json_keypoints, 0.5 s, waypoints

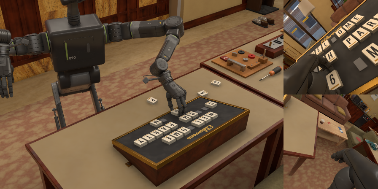R 367 -359 216, -1 0 -100, 99 -15 -1, 96, tips 15 -12 123, 21 106 124, 4 106 125, -13 107 122, -28 104 102. L 597 340 62, 24 9 -97, -92 -29 -25, 45, tips 15 -14 124, 24 -74 126, 6 -74 126, -10 -42 56, -22 -41 51. Base. Camera 1721 -274 996, -78 30 -55, 36 93 0
{"right": {"points": [368.0, -358.9, 335.9, 309.8, -350.7, 216.3, 424.6, -367.6, 215.6], "thumb": [15.0, -12.0, 123.1], "index": [21.1, 105.6, 124.2], "middle": [3.9, 106.3, 125.3], "ring": [-12.5, 106.7, 121.6], "little": [-28.1, 104.4, 102.2]}, "left": {"points": [568.1, 328.6, 178.5, 566.8, 330.2, 54.2, 626.7, 348.9, 70.8], "thumb": [15.0, -14.3, 124.5], "index": [23.7, -74.3, 125.8], "middle": [5.8, -74.1, 125.6], "ring": [-9.7, -42.0, 56.2], "little": [-21.8, -41.3, 51.5]}, "base": [0.0, 0.0, 0.000]}

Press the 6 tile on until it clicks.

{"right": {"points": [367.4, -359.1, 336.2, 309.3, -351.7, 216.5, 424.3, -366.7, 215.9]}, "left": {"points": [555.6, 326.6, 194.8, 538.5, 322.9, 68.4, 619.8, 348.3, 86.6], "thumb": [15.0, -4.9, 124.5], "index": [23.8, -87.5, 126.0], "middle": [5.8, -87.4, 125.7], "ring": [-9.6, -39.3, 62.7], "little": [-20.9, -39.0, 57.0]}, "base": [-0.3, 0.0, 0.000]}
